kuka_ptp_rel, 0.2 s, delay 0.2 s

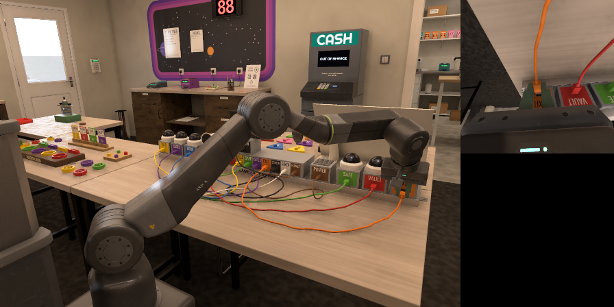R joints 41 61 29 20 67 -45, 675 -516 58, 50 -1 -86, 1 100 -1, 14. Torso joints 299. Base. Camera -304 -561 453, 80 53 -29, 55 -84 -3

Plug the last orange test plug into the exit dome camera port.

PTP_REL {A1 -0.23, A2 0.59, A3 -1.14, A4 -0.17, A5 0.43, A6 0.44}
GRIP(0.0)
